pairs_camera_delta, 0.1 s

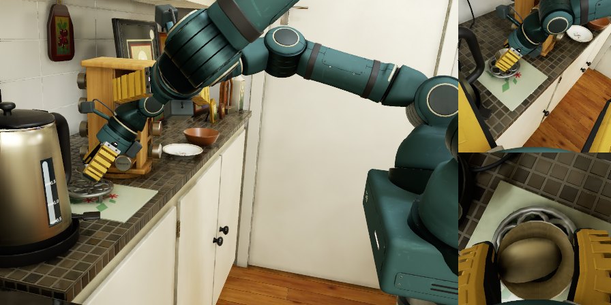R -299 34 883, -63 77 3, -32 -29 90, 60. L -107 -90 639, -40 14 91, 91 -2 41, 87. Camera 372, 7 -96 -29

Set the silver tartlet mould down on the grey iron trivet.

R: position x=-4 y=+11 z=+1 rotation rx=+0.0 ry=+0.0 rz=+0.2 grip=-5 | L: position x=+0 y=+0 z=+0 grip=+1
